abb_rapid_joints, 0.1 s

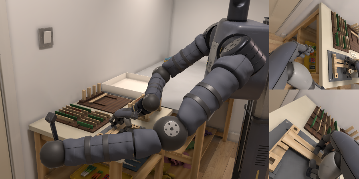R joints 47 12 -90 98 -1 -102 101, 484 -8 18, 20 -11 -97, 92 -33 23, 6, tips 18 32 107, 18 60 108, 6 45 62, -10 42 56, -22 42 51. L joints 45 36 -27 42 103 -91 7, 567 279 112, -50 -83 -26, -81 33 49, 96, tips 15 12 123, 21 -106 124, 4 -106 125, -13 -107 122, -28 -104 102. Torso joints 685. Camera 314 1068 609, 9 -94 -34, -99 -11 4
T_ROB_R: MoveAbsJ [47.3,12.0,-89.7,97.6,-0.9,-102.2,101.4], vmax, fine, tool0;
T_ROB_R: g_MoveTo 6.1;
T_ROB_R: Set_thumb [18.2,31.7,106.7];
T_ROB_R: Set_index [18.3,60.3,107.9];
T_ROB_R: Set_middle [6.4,45.2,62.4];
T_ROB_R: Set_ring [-10.4,41.9,55.9];
T_ROB_R: Set_little [-22.0,42.1,50.8];
T_ROB_L: MoveAbsJ [45.2,35.6,-26.8,41.8,103.4,-90.7,6.8], vmax, fine, tool0;
T_ROB_L: g_MoveTo 96.0;
T_ROB_L: Set_thumb [15.1,12.0,123.1];
T_ROB_L: Set_index [21.1,-105.7,124.2];
T_ROB_L: Set_middle [4.0,-106.2,125.3];
T_ROB_L: Set_ring [-12.5,-106.9,121.5];
T_ROB_L: Set_little [-28.1,-104.4,102.2];
Set_torso [684.7];

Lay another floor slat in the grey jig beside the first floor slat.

T_ROB_R: MoveAbsJ [46.4,12.9,-89.5,98.3,-1.8,-100.7,102.9], vmax, fine, tool0;
T_ROB_R: g_MoveTo 0.0;
T_ROB_R: Set_thumb [18.1,34.8,104.4];
T_ROB_R: Set_index [19.2,55.5,105.4];
T_ROB_R: Set_middle [6.5,44.5,62.9];
T_ROB_R: Set_ring [-10.6,42.1,55.8];
T_ROB_R: Set_little [-21.6,42.1,50.6];
T_ROB_L: MoveAbsJ [45.2,35.6,-26.8,41.7,103.4,-90.7,6.7], vmax, fine, tool0;
